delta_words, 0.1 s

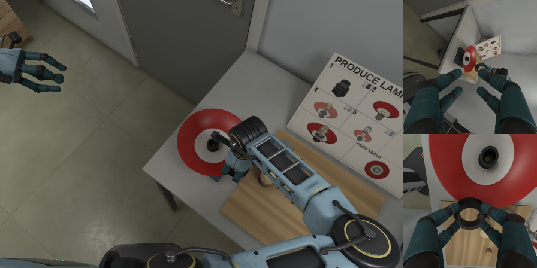R 100 832 262, 0 100 0, 55 0 84, 34, tips 19 -24 131, 19 26 131, -19 25 131, -19 -25 131. L -368 646 436, 86 51 -3, 51 -86 0, 26, tips 18 21 131, 19 -21 131, -19 -21 131, -19 21 131. Base. Camera 981, 0 92 40, 100 1 0

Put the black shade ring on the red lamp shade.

R left 39 down 10 away 56 ccw 22 close 15t500516495i500475491m500475491r500524491 L right 0 tipaway 0 close 1t500500500i500501500m500500500r500500500 B500500500
